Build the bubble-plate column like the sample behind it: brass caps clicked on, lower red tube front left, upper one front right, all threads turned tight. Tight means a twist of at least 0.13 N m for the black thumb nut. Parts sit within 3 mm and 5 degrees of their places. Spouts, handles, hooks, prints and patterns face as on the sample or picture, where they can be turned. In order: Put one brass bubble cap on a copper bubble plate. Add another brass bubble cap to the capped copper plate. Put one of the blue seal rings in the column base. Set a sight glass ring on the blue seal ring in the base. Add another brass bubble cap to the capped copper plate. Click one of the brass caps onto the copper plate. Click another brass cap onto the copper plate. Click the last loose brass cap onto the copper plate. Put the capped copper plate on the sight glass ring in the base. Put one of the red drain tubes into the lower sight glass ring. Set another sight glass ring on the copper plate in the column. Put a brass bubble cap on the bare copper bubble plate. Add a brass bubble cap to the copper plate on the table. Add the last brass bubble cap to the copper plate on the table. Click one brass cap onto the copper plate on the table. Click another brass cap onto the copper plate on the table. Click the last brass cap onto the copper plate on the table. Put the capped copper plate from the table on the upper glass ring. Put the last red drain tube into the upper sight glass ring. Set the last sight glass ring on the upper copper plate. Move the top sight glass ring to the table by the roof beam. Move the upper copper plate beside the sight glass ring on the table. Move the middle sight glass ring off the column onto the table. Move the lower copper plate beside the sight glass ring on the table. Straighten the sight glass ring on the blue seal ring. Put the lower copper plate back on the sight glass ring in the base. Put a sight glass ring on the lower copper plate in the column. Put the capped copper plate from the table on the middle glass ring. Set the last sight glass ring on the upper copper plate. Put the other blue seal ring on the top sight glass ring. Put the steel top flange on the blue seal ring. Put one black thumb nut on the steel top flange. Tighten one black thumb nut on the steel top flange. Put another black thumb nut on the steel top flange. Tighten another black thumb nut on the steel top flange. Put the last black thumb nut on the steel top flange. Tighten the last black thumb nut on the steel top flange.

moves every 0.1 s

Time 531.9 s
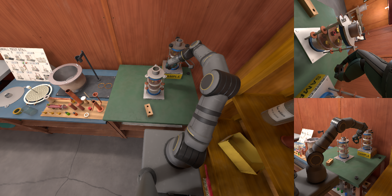C557 R539621394497591540400500492015t513519605i513556605m505537554e560566303

R462449496500480500500m500501498
R458456494500480500500
R457464493500481500500
R458477492500482500500
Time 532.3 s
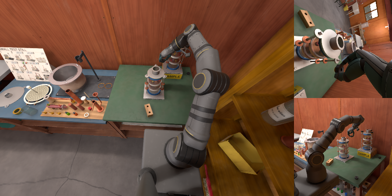C557 R524606392488591539405501468015t513519605i513556605m505538553e555567306

R464489492500485501500
R475501493500489501500
R486507496500492501500
R495507498
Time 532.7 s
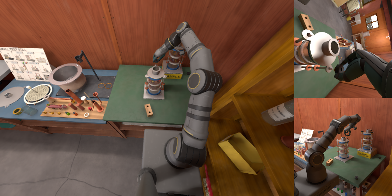C557 R516605390482591537410500456015t513519605i513556605m505538553e551569309

R499504500
hold
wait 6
R501499499
hold
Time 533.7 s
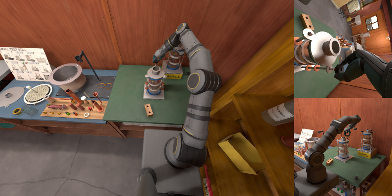C557 R515607389482591536411500455015t513519605i513556605m505538553e551570309

hold
R501499500
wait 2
R501500500
R501502500500500501500
R500505500500500502500
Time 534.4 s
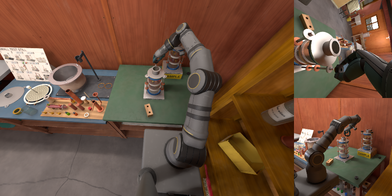C557 R516607389482591536411500455015t513519605i513556605m505538553e551570309

R500506499501500503500
R500507499
R501506499
R500507500
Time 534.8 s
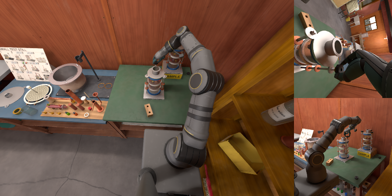C557 R515609389479590537411498455015t513519605i513556605m505538553e553569308

R501506500t502511497
R501506500
R501505500
hold
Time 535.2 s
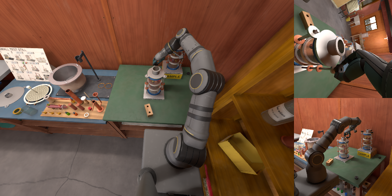C557 R515611389479590537411498455015t513520604i513556605m505538553e553569308

hold
R501499500
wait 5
R500500500500507500500t501512498i501488497
R499500499500514500500t501513497i501487496
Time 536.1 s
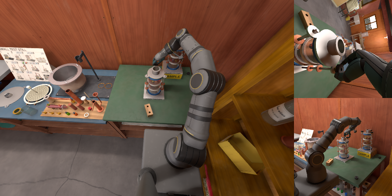C557 R515611389481590538409498458015t513520604i513556605m505538553e553569308

R499500499500520500500
R499500499500521500500
R499499500500522500500t502513497
R499499500500522500500
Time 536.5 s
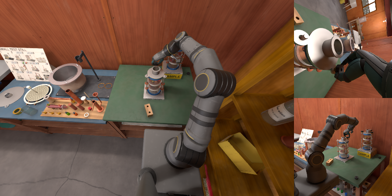C557 R515611389490591541402498480015t513520604i512556605m505538552e552561300

R499500500500522500500
R499500500500521501500
R499499500500521500500
R499499500500521500500
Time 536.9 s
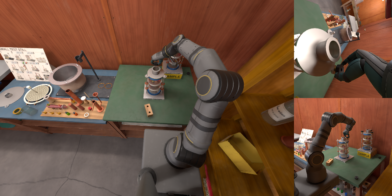C557 R515611389502591542400498510015t513520604i512556605m505538552e550556294

R499499500500521500500
R499499500500521501500
R499499500500521500500
R499500500500521500500
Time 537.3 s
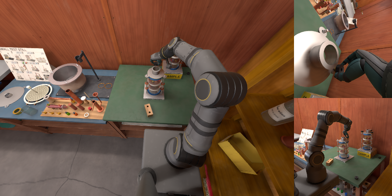C557 R515611389513591540406498535015t513520604i512556605m505538552e546553289

R499500500500521500500
R499500500500520500500
R500499500500514500500
R500499500
